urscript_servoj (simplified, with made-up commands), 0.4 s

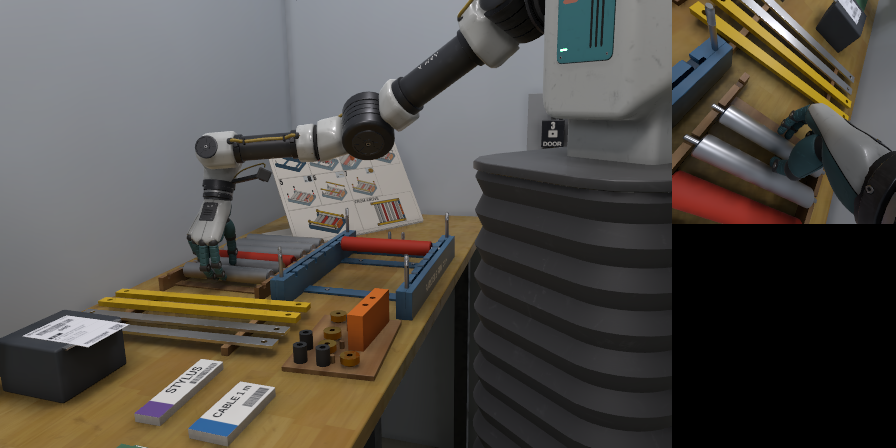R joints 31 45 47 57 -82 -75, 404 -593 38, -21 -20 -96, 69 66 -29, 38, tips 15 20 124, 24 73 126, 6 73 125, -10 40 66, -21 39 59. Torso joints 409. Base. Camera 644 545 380, -38 -90 -22, -91 40 -4
servoj([0.5420, 0.7888, 0.8154, 0.9944, -1.4254, -1.3072])
rq_move(154)
set_thumb([0.015, 0.020, 0.124])
set_index([0.024, 0.073, 0.126])
set_middle([0.006, 0.073, 0.125])
set_ring([-0.010, 0.040, 0.066])
set_little([-0.021, 0.039, 0.059])
set_torso([0.409])
set_base([0.000, 0.000, 0.0000])

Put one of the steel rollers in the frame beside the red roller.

servoj([0.5522, 0.7769, 0.7864, 0.9813, -1.4086, -1.3253])
set_index([0.023, 0.074, 0.126])
set_little([-0.022, 0.039, 0.058])
set_base([0.000, 0.000, 0.0001])
